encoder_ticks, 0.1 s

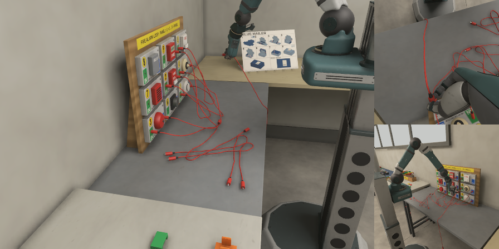R joints 27 31 116 6 -148, 539 -277 1074, 58 -65 -48, -11 53 -84, 2, tips 15 35 125, 16 59 126, 6 45 64. Torso joints 796. Base. Camera 155 1236 1442, 34 -83 -45, -93 -36 -4
2353,2398,3372,2119,365,2,15,35,125,16,59,126,6,45,64,796,0,0,2048

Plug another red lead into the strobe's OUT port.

2338,2418,3265,2206,364,0,15,42,123,17,51,124,6,45,64,796,0,0,2048
